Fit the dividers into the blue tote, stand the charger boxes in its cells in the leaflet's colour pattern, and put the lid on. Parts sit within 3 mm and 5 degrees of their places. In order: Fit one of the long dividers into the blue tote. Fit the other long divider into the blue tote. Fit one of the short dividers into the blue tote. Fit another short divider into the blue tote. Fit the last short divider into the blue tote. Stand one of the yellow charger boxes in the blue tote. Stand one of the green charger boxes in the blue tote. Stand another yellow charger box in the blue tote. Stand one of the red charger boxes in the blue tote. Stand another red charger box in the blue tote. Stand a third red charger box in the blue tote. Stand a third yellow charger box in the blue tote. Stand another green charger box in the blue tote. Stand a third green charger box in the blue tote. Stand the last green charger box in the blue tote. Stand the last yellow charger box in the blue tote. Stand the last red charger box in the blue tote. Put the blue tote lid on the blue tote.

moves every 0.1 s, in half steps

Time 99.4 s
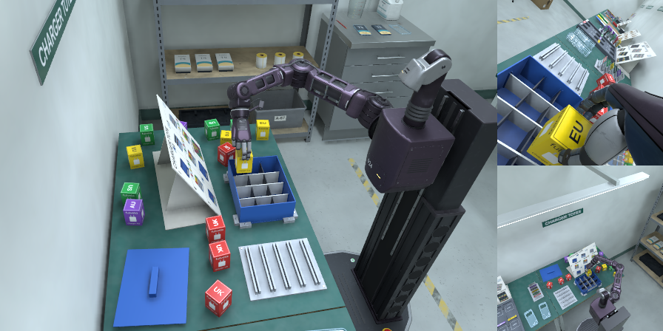C541 R507707505501600497515497401046t513511605i519569605m505569605r491535547l482535543e555662567

R497522476499490502500
R500520490
R502512497
R503506500
hold
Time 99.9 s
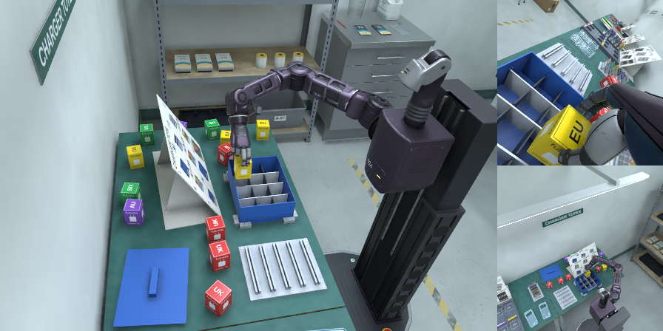C541 R506711503500600496518496402046t513511605i519569605m505569605r491535547l482535543e553663565

R501498498
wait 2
R502502497501498498500
R502506497
R502518497501498498500
R503528500
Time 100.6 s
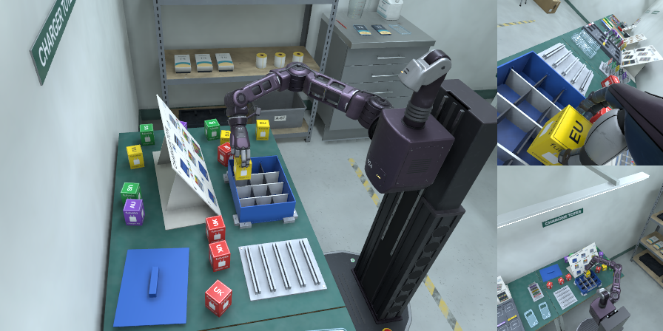C541 R506711503501600497519497402046t513511605i519569605m505569605r491535547l482535543e552664564

R503532500t500525494m500487497r500501499
R503530500
R504524498
R502516497
R501506498
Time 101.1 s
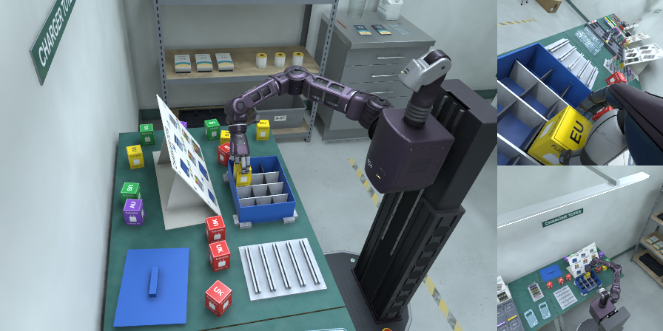C541 R506719503501600497519497402046t511511604i519569605m505569605r491536547l482535543e552667564

hold
R503498500
hold
hold
Rt503525495
R501500498
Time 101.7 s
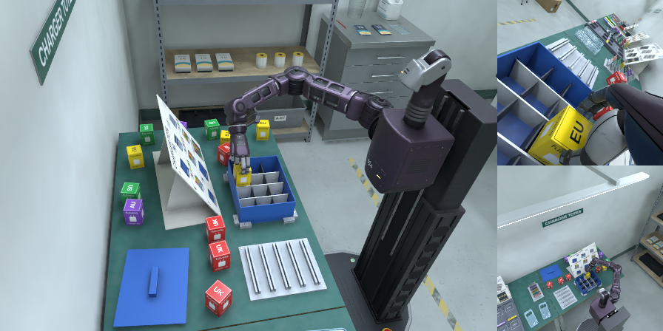C541 R506720503501600497519497402046t511511604i519569605m505569605r491536547l482535543e552668564

R501510498
R502524497
R501534498
R503536500
R503534500502500501500e497508498
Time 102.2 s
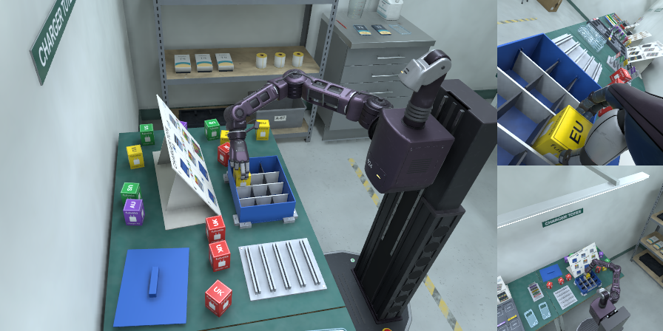C541 R506727503502600497519497402046t512511604i519569605m505569605r491536547l482535543e551671564

R504532498t502519497i500491499m500490498
R501526498t500506500i500497500m500496500
R501522498t500499500i500501500m500501500
R501512498t500497500i500503500m500503500
R504506498t500496500i500505500m500505500
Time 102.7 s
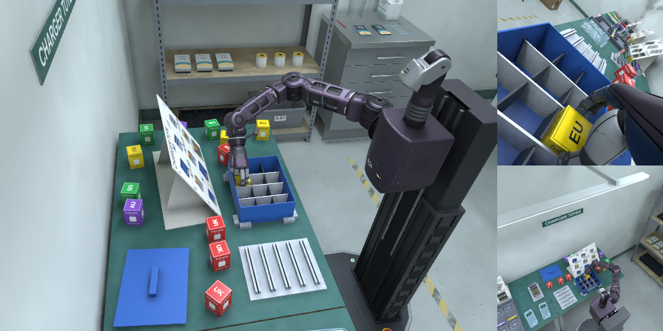C541 R506732503501600497519497402052t512507604i520571606m505572605r491536547l482535543e551673563

Rt500492500i500508500m500508500r500499503l500499503
Rt500495500i500504500m500504500
Rm500501500r500498506l500498505
Rt501501500l500500503
R501498498i500499500r500500503l500500503
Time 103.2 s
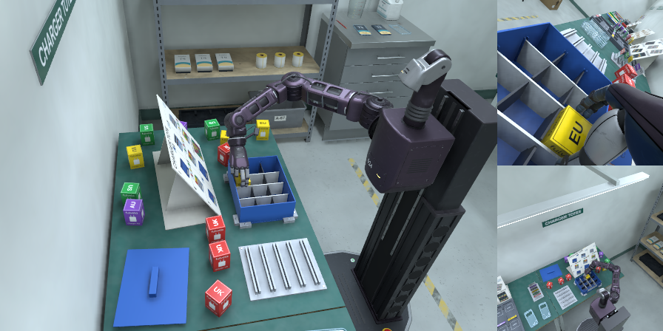C541 R506733503501600497519497402061t512502604i520576606m505576605r492534553l481534548e551673563

R501494498r500500502
R501484498r500500502
R502468501500502500500t500497500i500503500m500503500l501500501
R503448507500504500500
R501442523500512500500r500500501
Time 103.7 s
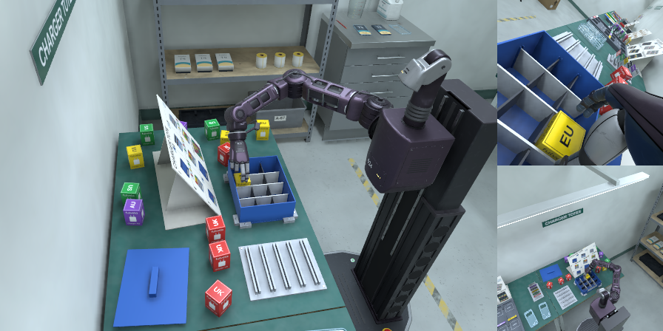C541 R506727503501600497518497402065t513501605i520578606m505578605r492534555l482534549e551671564

R499450549500524500500l500499501
R498468568500534500500e544480551
R496484578500540500500
R497492576500540500500
R497496576500540500500
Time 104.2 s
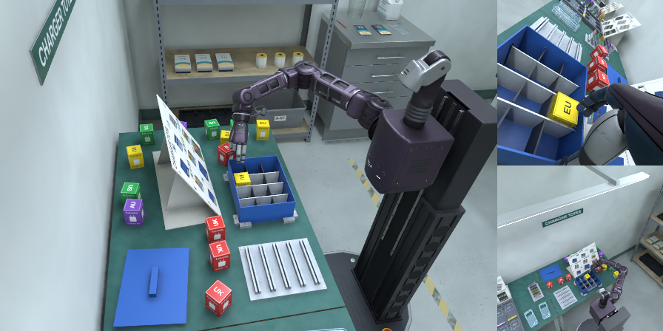C541 R505719521500600497487497401066t513500605i520578606m505579605r492534556l482533550e562667576

R497498576500540500500
R497500576500540500500
R497500576500538500500
R495498575502540501500e543496529
R495498575502540501500
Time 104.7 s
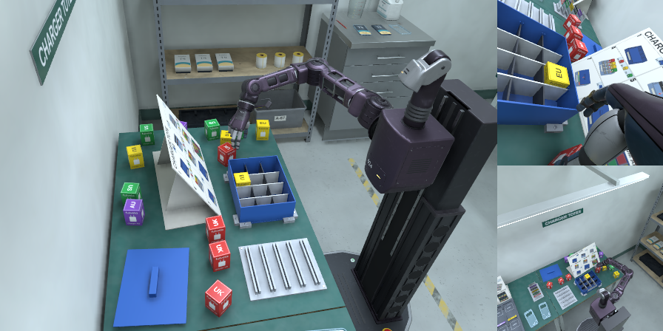C541 R504719541499600497454497411066t513500605i520579606m505579605r492534556l482533550e574668585

R495498575500540500500
R496500578500540500500
R496498578502540501500
R495498575502538501500
R495498575500538500500
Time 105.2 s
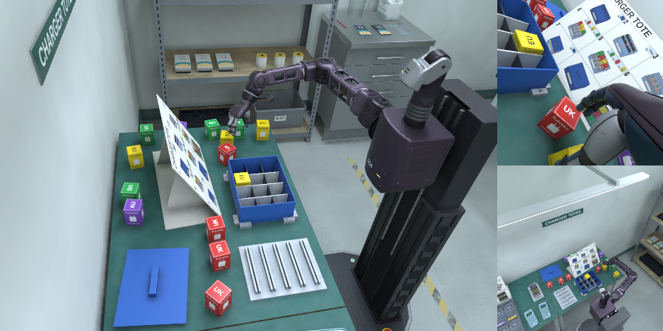C541 R503719560498600497427497432066t513500605i520579606m505579605r492534556l482533550e583669590

R495498575500540500500
R497498576502540501500
R497498576502540501500
R495498575502538501500
R494498570500536500500
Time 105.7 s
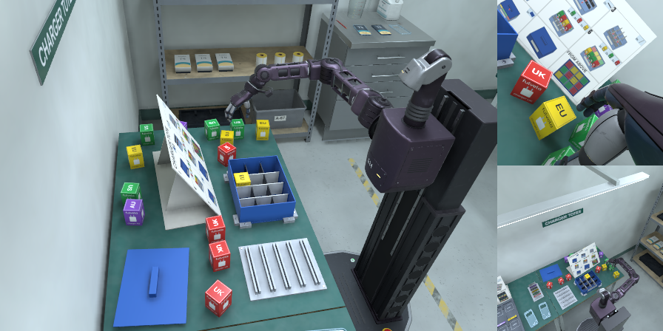C541 R501719580497600498408496460066t513500605i520579606m505579605r492534556l482533550e589670592

R496500561501532498500
R497506552501528498500
R499512539502522501500
R500516524502514501500
R499516512
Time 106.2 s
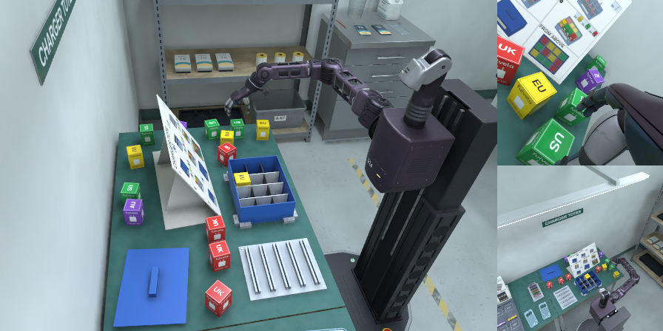C541 R501722591497600499402497479066t513500605i520579606m505579605r492534556l482533550e590671593

R500514503500502500500
hold
hold
hold
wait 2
R501506496
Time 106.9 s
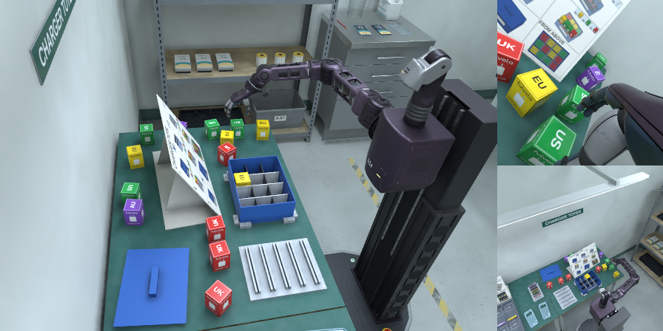C541 R501723591497600499402497479066t513500605i520579606m505579605r492534556l482533550e590671593

R501516496
R501528496
R500534497t500505500i500496500m500495500
R500536497
R502532497t500505500i500496500m500495500
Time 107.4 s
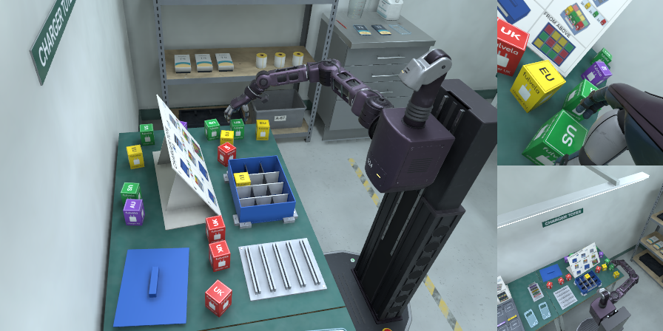C541 R501731591497600499402497479059t513504605i520575606m505575605r492534556l482533550e589672592

R502522497t500505500i500496500m500495500
R500514497t500505500i500496500m500495500
R500506497t500504500i500496500m500495500
Rt500504500i500496500m500495500
Rt500499500i500496500m500499500
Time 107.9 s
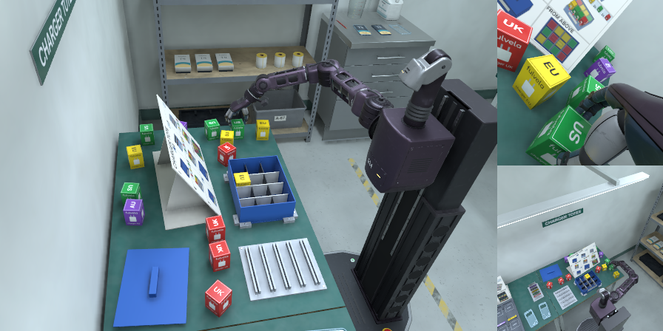C541 R501734590497600499402497479050t513507605i520570606m505569606r492534556l482533550e588672592

Ri500496500
Rt500509500i500497500m500496499r500500499l501500499
Rt501520498i500494499m500491498r500500497l501500498
Rt502527495i499490498m500488497
Rl501500498
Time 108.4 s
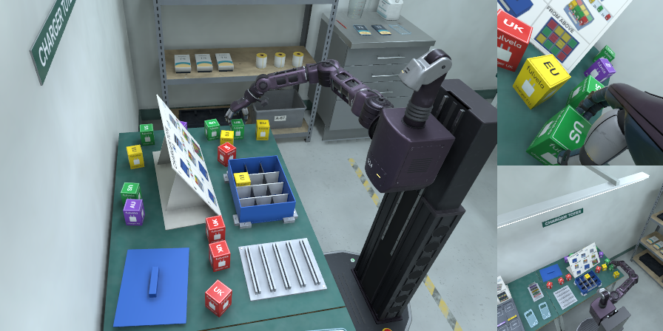C541 R501734591497600499402497479047t513510605i520569605m505569605r492534553l482533548e588672592

Rt502525495i499487499m499486497r500500498l501500498
R501492498t501524495r500500498
R501482498r500500498l500500498
R501464496
R502442494t501525495r500500498l500500498
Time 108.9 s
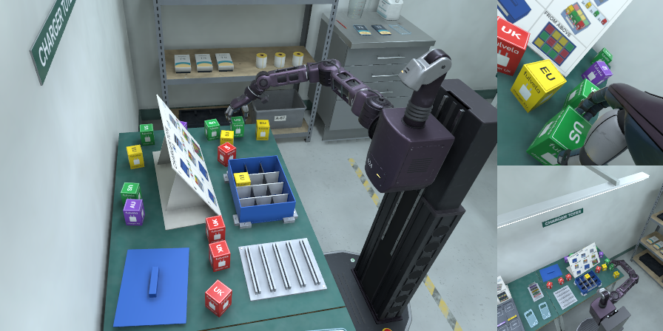C541 R501729590497600499402497479046t513510604i520568606m505568605r492533551l482533546e589672592

R502420487
R502400477
R503398455m500487497r500501498l500501499
R504414429
R504440405
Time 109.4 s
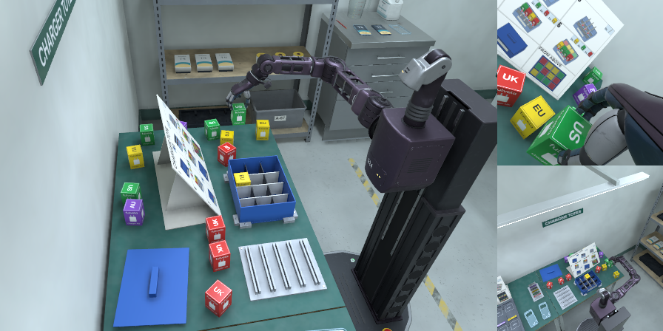C541 R501707580497600499402496479046t513510604i520568606m505568605r492534548l482534544e591670593

R504468387
R505488380
R506496379500502500500
R506498381
R507500377
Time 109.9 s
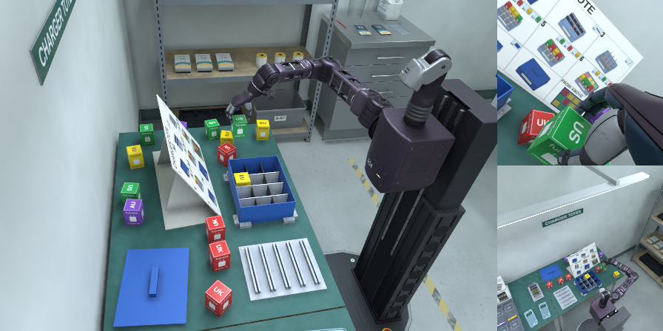C541 R502705551496600500402496480046t513510604i520568606m505568605r492534548l482534544e585668591

R507500377498500499500
R506500381
R506500389e444460462
R506502399e448456463
R504506419
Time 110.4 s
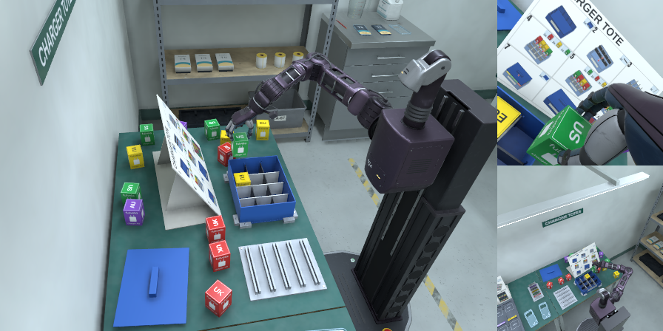C541 R503705526497600499402497480046t513510604i520568606m505568605r492534548l482534544e571662583

R505520437498502499500
R502526462
R503522482
R503514495
R503506500
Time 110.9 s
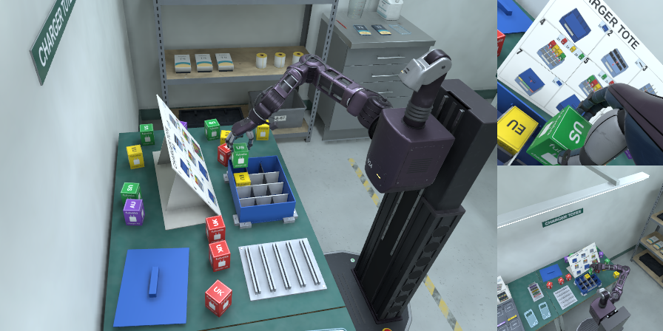C541 R503710517497600499402497481046t513510604i520568606m505568605r492534548l482534544e565662578

hold
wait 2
R501502498500498500500
R501506498
R501518498
R502528497
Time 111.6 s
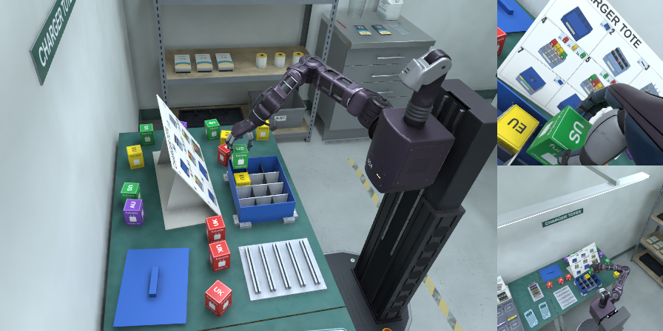C541 R503712517497600499402497480046t513510604i520568606m505568605r492534548l482534544e565663578

R502534497
R503530500
R503522500499500502500
R501516498
hold
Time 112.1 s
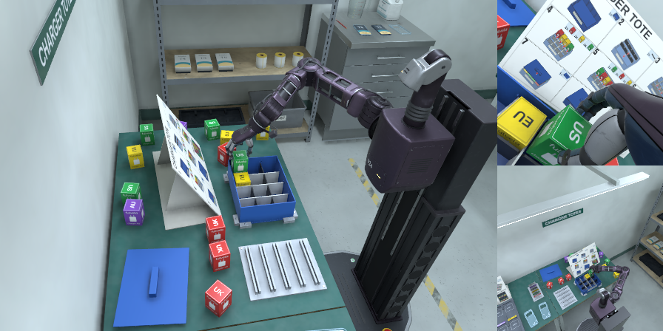C541 R503719517497600498402496480046t513510604i520568606m505568605r492534548l482534544e565666578

hold
hold
R504508498
R503518500
R501526498
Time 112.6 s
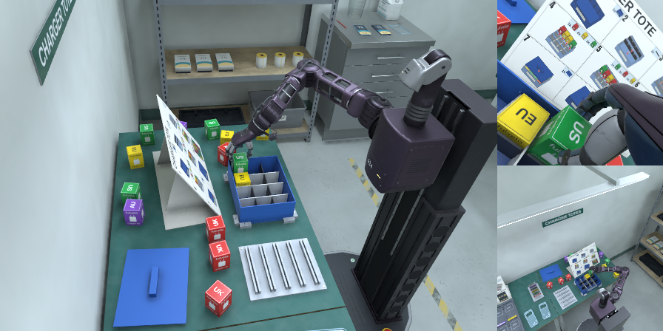C541 R503721517497600498402496480046t513510604i520568606m505568605r492534548l482534544e565666578

R501526498t501519497i499491499m500490498r500501499l500501499
R501522498t500507500i500497500m500497500l500501500
R501516498t500499500i500501500m500501500r500499500l500500501
R501510498t500497500i500503500m500503500r500499501l500499501
R501506498t500496500i500505500m500505500
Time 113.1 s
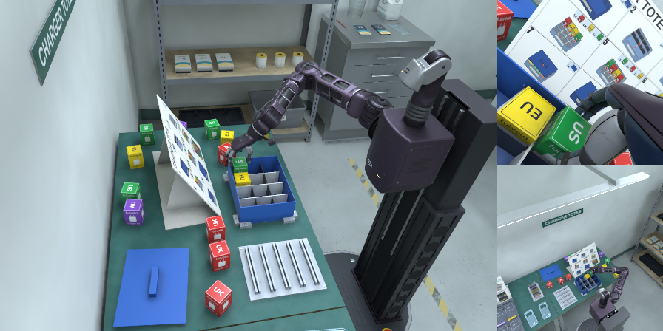C541 R503727517497600498402496480052t513507605i520571606m505571605r492534548l482534544e564669578

Rt500493500i500508500m500508500r500500502l501499502
Rt500495500i500505500m500505500r500501504l500499503
Rt500498500i500502500m500502500r500500504
Rt500501500r500499503
Rr500499503l500500501
R501494498r500500503l501500503e502492501
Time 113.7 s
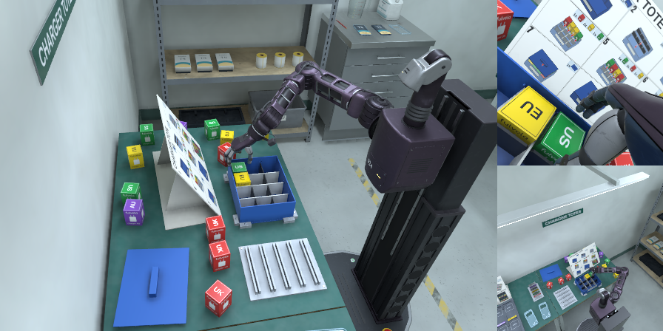C541 R503727517497600498402496480061t513502605i520576606m505576605r492533553l482533547e564669578

R503484500e503486502
R499472509500502500500t500498500i500502500m500503500
R495464528501504498500
R486466557501508498500t500498500
R479478584500512500500
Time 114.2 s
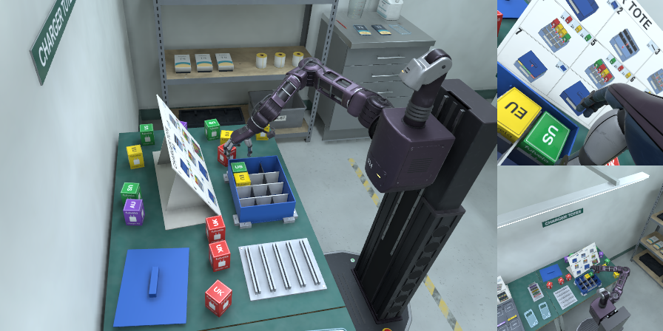C541 R502721521497600498402497482065t512501605i520578606m505579606r492534555l482533550e567666580

R474490605500514500500
R474496612502514501500
R474496609502514501500
R474498609502516501500
R473498603503516500500
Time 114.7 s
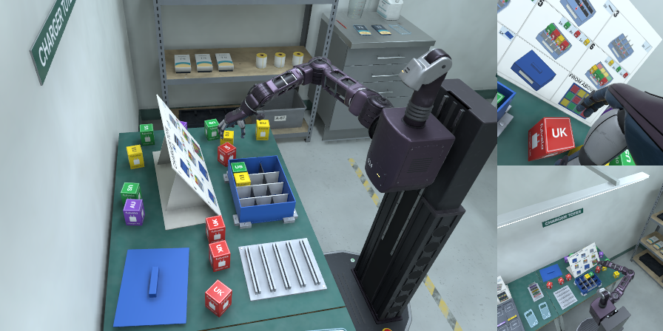C541 R495719550497600499400497495066t512500605i520578606m505579605r492534555l482533550e577668587

R477500594503514500500
R481504575502510501500
R486510557502508501500
R492516536
R496516517
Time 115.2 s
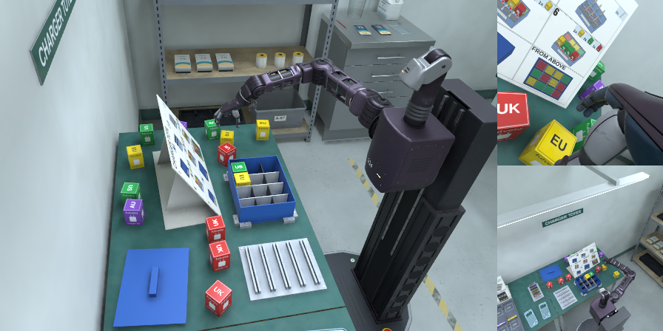C541 R491721568497600500400497504066t512500605i520578606m505579605r492534555l482533550e579669588

R499512504
R501506498
R502502497500502500500
hold
hold
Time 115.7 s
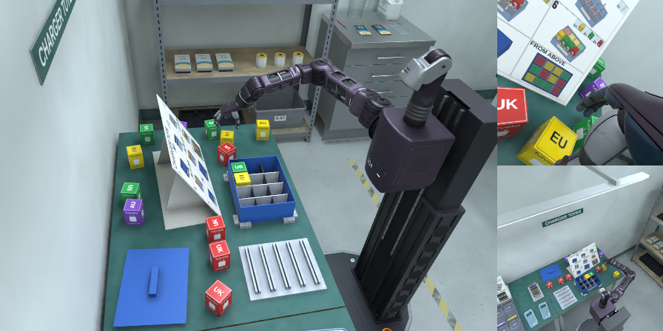C541 R491723568497600500400497505066t512500605i520578606m505579605r492534555l482533550e579669588

R501506498
R501516498
R503528500
R503534500t500504500i500497500m500495500
R502536497
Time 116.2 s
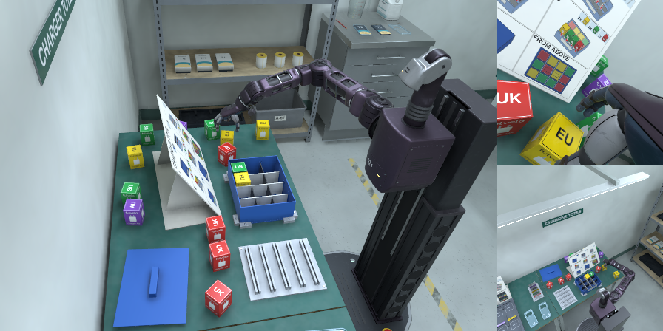C541 R491728569497600500400497504064t513501605i520577606m505578606r492534555l482533550e578670587

R502532497t500504500m500495500
R501522498t500504500i500497500m500495500
R501514498t500504500m500495500
R501506498t500504500i500497500m500495500
Rt500504500i500497500m500498500
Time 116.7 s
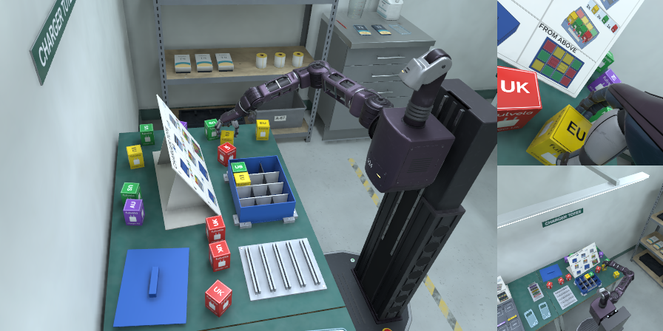C541 R491734568497600500400497504052t513507605i520573606m505570606r492534555l482533550e577672587

Rt500504500i500497500m500500499
Rt500499500i500497500
Ri500496500
Rt500504500i500499500m500498500
Rt501515499i500495500m500493500r499500498l500500498
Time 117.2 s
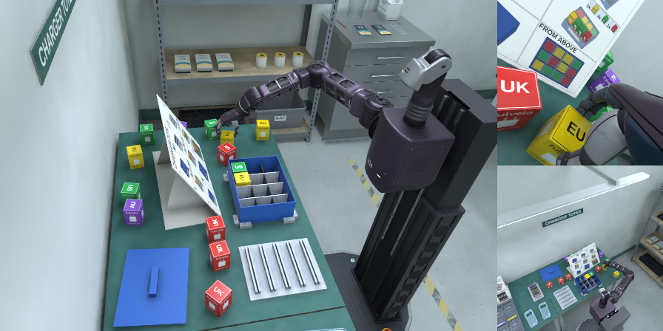C541 R491734568497600500400497504051t513507605i520570606m505570605r492534555l482533550e577672587

Rt501524496i499491499m500489498
Rt501524496i499489499m500488498r500500497
R501494498t501525495i499487498m500486497l501500498
R501484498i499486498r500500498
R501466496i499487498r500500498l501500498
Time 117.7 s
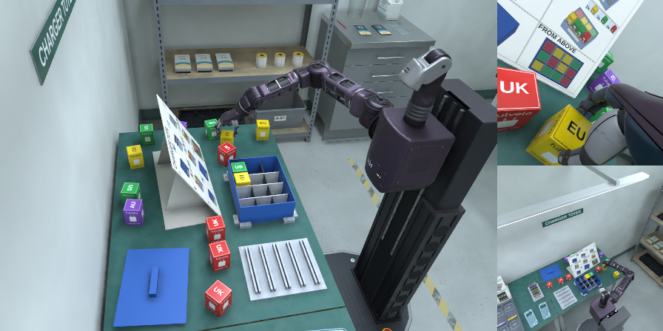C541 R491733568497600500400497505046t513510605i520569605m505569605r492534552l483533547e578672587

R502444494r500500498l500500498
R504422488
R506406477500498500500t502525495r500500498l500500498
R511404457500496500500
R516414433500494500500
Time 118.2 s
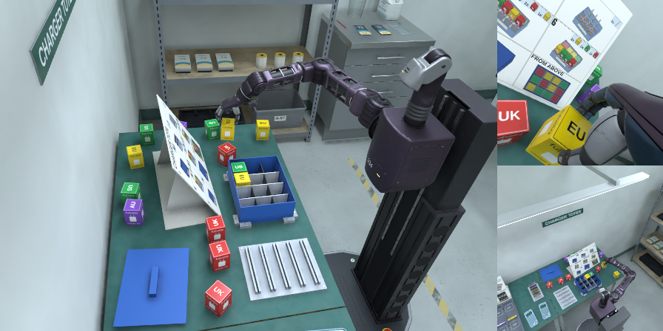C541 R492714564497600500400497503046t513510605i520568605m506569605r492533549l482533544e579668588

R521438412500492500500r500501498l500501499
R525462397500492500500e479472485
R526484388501490498500e471474482
R527492384501490498500e465478477
R527500387500490497500e459482471
